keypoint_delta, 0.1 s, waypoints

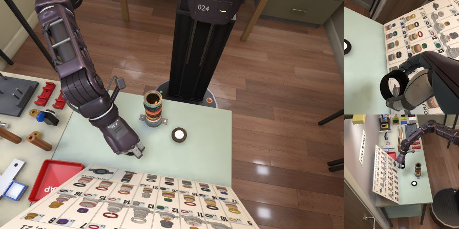R -75 499 158, 0 100 0, 72 0 -70, 48, tips 13 8 105, 20 69 105, 6 69 105, -8 34 49, -18 33 44. Base. Camera 621, 7 89 45, 100 -8 0

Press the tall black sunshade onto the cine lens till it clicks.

R529437570509500490489501509t501520498i498491499m500489498r500501498l500501499
